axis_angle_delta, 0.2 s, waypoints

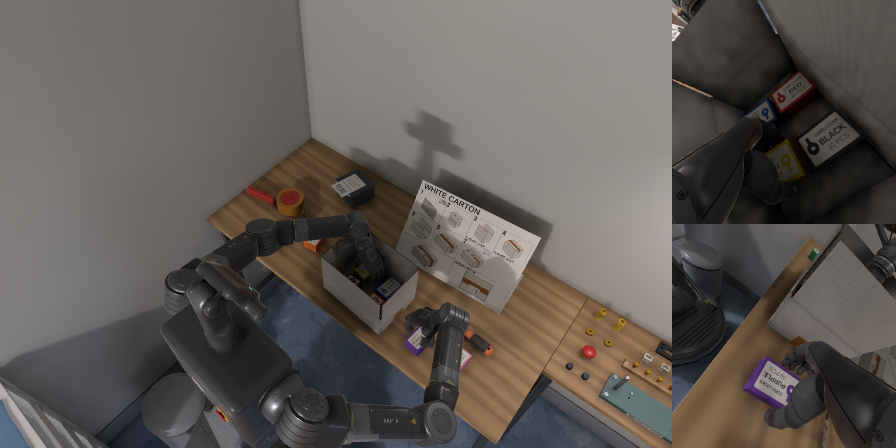R 501 -206 841, -1 -14 -99, 3 99 -14, 70, tips 15 5 125, 21 89 125, 4 91 125, -13 90 121, -27 92 108. L 551 83 845, 0 26 -96, 3 96 26, 52, tips 14 -13 124, 21 -79 125, 4 -80 125, -13 -79 122, -28 -76 109. Base. Camera -134 -522 2273, 42 45 -78, 70 -71 -3

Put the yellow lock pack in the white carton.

right position: 0.0 -0.1 -1.3; rotation: -0.16 -0.99 -0.04 0.2; gripper: 6.9; thumb: 0.0 0.0 0.0; index: 0.0 0.0 0.0; middle: 0.0 -0.2 0.0; ring: 0.0 0.0 0.0; little: 0.0 0.0 0.0
left position: 0.0 0.0 -1.0; rotation: -0.33 -0.94 -0.07 0.2; gripper: 3.7; thumb: -0.1 -1.7 -0.2; index: 0.0 1.0 -0.1; middle: 0.0 0.6 -0.1; ring: 0.0 0.2 -0.1; little: 0.0 0.0 0.0
base: 0.0 0.0 0.0
